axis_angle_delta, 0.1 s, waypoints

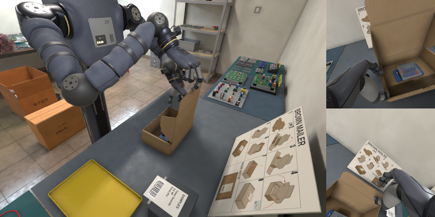R 573 -25 311, 14 0 -99, 99 0 14, 30, tips 15 25 124, 24 69 125, 6 70 125, -10 40 66, -21 39 59. L 468 118 89, 0 -39 -92, -99 -12 5, 50, tips 15 -14 124, 24 -79 126, 6 -79 125, -10 -40 66, -22 -39 60. Base. Camera 763 -497 557, -43 70 -58, 83 55 5

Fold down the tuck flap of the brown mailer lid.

right position: 0.7 0.0 -3.6; rotation: 0.06 0.99 -0.11 0.1; gripper: 1.7; thumb: 0.0 0.7 0.0; index: 0.0 -0.7 0.0; middle: 0.0 -0.8 0.0; ring: 0.0 0.0 0.0; little: 0.0 0.0 0.0
left position: -0.2 0.0 -1.0; rotation: 0.41 0.88 -0.22 0.8; gripper: 5.2; thumb: -0.7 0.1 0.0; index: 0.0 -0.3 0.1; middle: 0.0 0.1 0.1; ring: 0.0 0.0 0.0; little: 0.0 0.0 0.0
base: 0.0 0.0 0.0
